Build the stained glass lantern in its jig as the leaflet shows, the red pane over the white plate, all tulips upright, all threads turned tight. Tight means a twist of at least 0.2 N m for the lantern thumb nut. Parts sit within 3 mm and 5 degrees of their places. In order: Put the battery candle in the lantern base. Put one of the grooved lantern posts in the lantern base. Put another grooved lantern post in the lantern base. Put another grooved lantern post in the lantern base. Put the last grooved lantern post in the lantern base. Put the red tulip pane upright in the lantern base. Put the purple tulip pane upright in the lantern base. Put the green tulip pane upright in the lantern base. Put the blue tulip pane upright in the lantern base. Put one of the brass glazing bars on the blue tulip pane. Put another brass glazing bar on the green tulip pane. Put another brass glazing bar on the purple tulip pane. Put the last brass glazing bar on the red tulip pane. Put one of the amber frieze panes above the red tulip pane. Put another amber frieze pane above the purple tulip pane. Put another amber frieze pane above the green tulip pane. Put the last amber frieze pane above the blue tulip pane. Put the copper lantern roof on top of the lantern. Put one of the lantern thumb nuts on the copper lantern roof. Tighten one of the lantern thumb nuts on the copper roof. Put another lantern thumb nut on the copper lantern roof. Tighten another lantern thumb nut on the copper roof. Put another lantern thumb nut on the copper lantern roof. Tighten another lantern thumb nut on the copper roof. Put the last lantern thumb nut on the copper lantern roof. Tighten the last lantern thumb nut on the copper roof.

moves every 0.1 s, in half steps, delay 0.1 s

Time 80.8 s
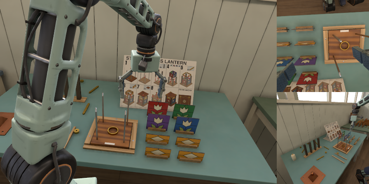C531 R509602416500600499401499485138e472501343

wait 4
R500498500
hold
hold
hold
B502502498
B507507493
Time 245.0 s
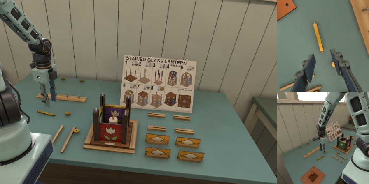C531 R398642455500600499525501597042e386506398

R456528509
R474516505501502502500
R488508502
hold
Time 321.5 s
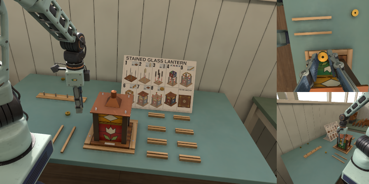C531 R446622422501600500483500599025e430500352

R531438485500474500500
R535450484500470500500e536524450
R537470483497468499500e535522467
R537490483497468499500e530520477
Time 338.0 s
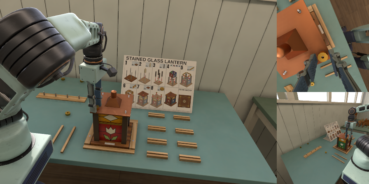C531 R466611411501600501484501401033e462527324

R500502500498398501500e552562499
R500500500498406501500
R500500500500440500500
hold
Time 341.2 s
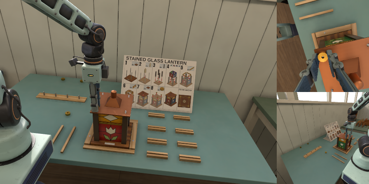C531 R465612411500600500513500599023e417497352

R500500500502608499500
R500500500502606499500
R500500500502604499500
R500500500502604499500
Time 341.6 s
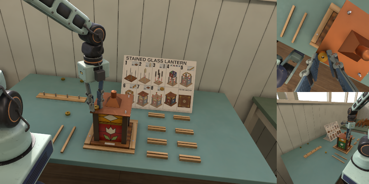C531 R465612411501600499581500559023e414497356

R500500500502608499500
R500500500502606499500e499500498
R500500500502598499500
R500500500502560499500
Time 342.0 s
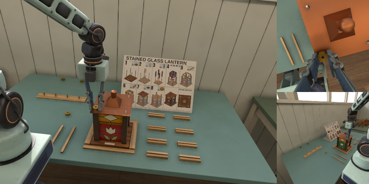C531 R465612411501600499598499483023e413496357

hold
R502500499502502499500
hold
R503500501500500500510
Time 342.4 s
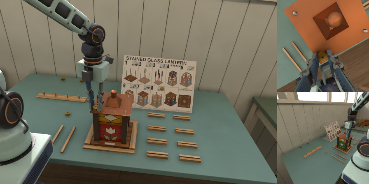C531 R465612411501600500594499466023e412496357

R501500502500500500500
hold
R499500498
R499500498500492500500
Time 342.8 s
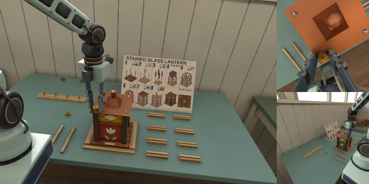C531 R465612412501600500594499465033e412496357

R500500500500456500500
R500500500500418500500
R500500500499400498500
R500500500497396499500
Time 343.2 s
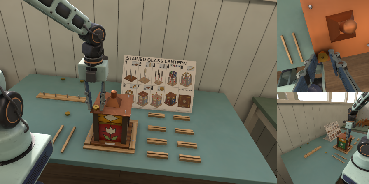C531 R465612411501600500600499507033e413496357

R500500500497396499500
R503500501497396499500e513502487
R500500500500398500500
R500500500500396500500
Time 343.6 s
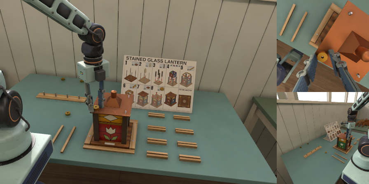C531 R465612412501600500565499576033e414497355

R499500498497398499500
R500500500497396499500
R500500500498400501500
R500500500500398500500e528506476
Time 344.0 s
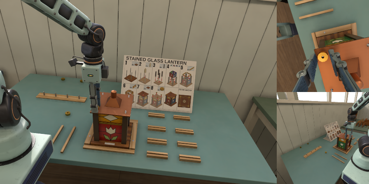C531 R465612411501600500493500600033e417497352

R500500500500396500500
R500500500497398499500e541514465
R500500500497398499500
R500500500500398500500
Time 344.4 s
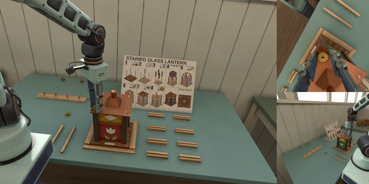C531 R465612412501600500424501565033e424499346

R500500500500400500500e560530454
R500500500499398498500
R500500500499398498500
R500500500498398501500e569544461
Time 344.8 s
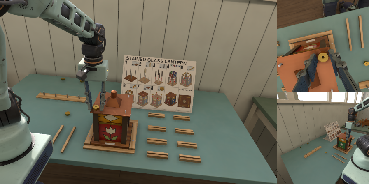C531 R466612411501600501400501493033e437506336

R500500500498398501500
R500500500500398500500
R498500501499398498500e565556473
R500500500499398498500
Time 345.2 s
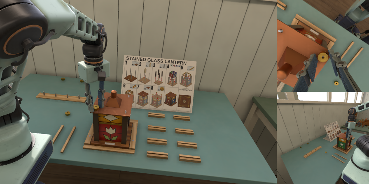C531 R466612411501600501434501425033e452516328

R500502500497396499500
R500500500497398499500e558560491
R500500500500398500500
R500500500500404500500
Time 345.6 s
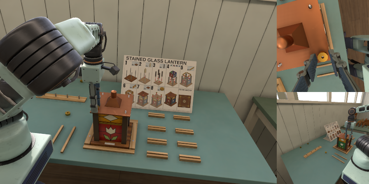C531 R466611411501600500507500400033e465529324

R500500500500440500500
hold
hold
hold
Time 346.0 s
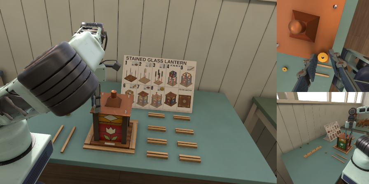C531 R466611411501600501542500409033e471537323

R500500500500500500467
hold
hold
hold
hold
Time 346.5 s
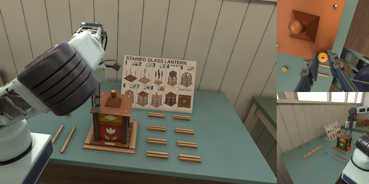C531 R466611411501600501542500409024e471537323

hold
R500500500500524500500
R500500500500566500500e472462505
R500500500500594500500
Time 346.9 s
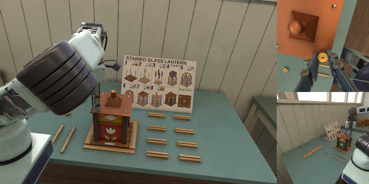C531 R466612411501600501536500407023e470536323

R500500500500600500500
R500500500500600500500e447444512
R500500500500602500500
R500500500500600500500
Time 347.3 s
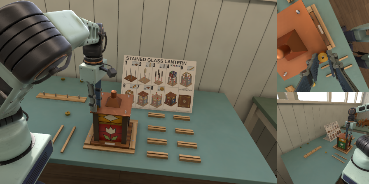C531 R466612411501600500463501407023e460523325

R500500500500604500500e435444527
R500500500500604500500
R500500500500604500500
R500500500500600500500e436456537
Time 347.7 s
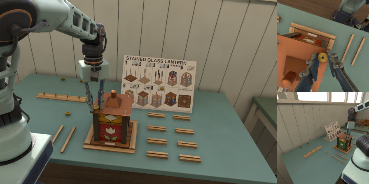C531 R465612411501600500408501461023e445511331

R500500500500600500500
R500500500500600500500
R500500500502602499500e439470544
R500500500502604499500
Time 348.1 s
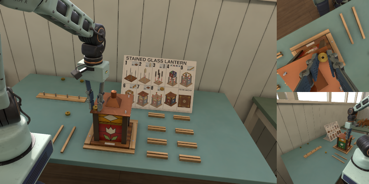C531 R465612411501600500407501536023e431502340

R500500500500602500500e453482542
R500500500500602500500
R500500500501602502500
R500500500503600501500
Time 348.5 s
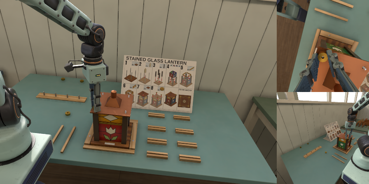C531 R465612411501600500460501591023e420498349

R500500500502602499500e484496514
R500500500502604499500
R500500500503602501500
R500500500503602501500
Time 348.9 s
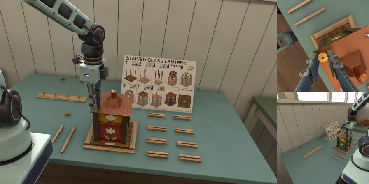C531 R465612411501600499535500594023e416497354

R500500500503602501500
R500500500502600499500
R500500500502602499500
R500500500502604499500e497500499
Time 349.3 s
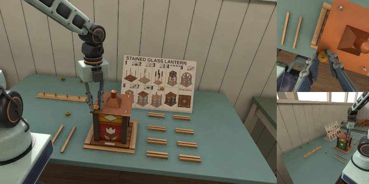C531 R465612411501600500591499542023e413496357

R500500500502602499500
R500500500502578499500
R500500500502538499500
hold
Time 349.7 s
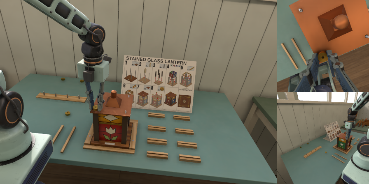C531 R465612411501600500596499472023e412496357

R500500500500500500500
hold
R500500500500500500510
hold
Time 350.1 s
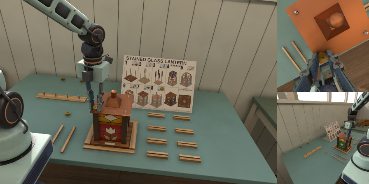C531 R465612411501600500595499469023e412496357

hold
hold
R500500500500476500500
R500500500500434500500
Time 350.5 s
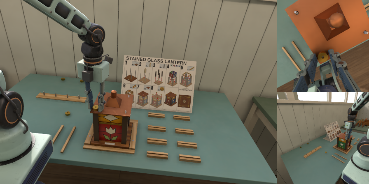C531 R465612411501600500596499471033e412496357

R500500500498408501500
R500500500497398499500
R500500500499396498500e511502488
R500500500500396500500
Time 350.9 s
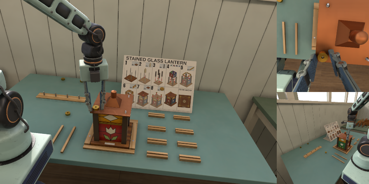C531 R465612411501600500592499538033e413496357

R502500499498396501500
R500500500497396499500
R500500500499396498500e513504483
R500500500500396500500
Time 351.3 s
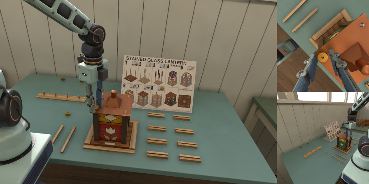C531 R465612411501600500538500593033e415496355

R500500500498398501500
R500500500497396499500e524506477
R500500500499396498500
R500500500500398500500
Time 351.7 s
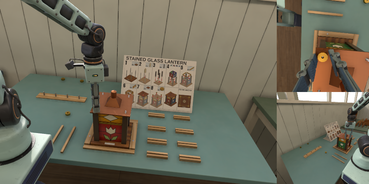C531 R465612411501600500461501592033e419498351

R500500500498398501500e541514465
R500500500497400499500
R502500499499398498500
R500500500500398500500e564532453
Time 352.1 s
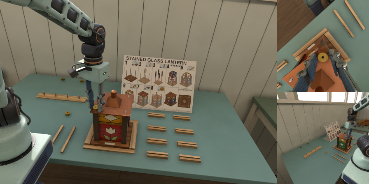C531 R465612411501600500408501538033e428501343

R500500500498396501500
R500500500497396499500
R498500501499398498500e567548460
R498500501500398500500
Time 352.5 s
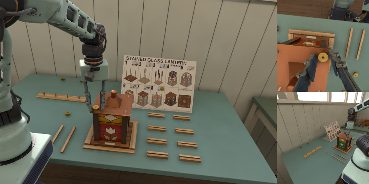C531 R465612412501600500408501461033e442508333

R502500499498398501500
R500500500497400499500e564556478
R498502501500398500500
R500502500500396500500
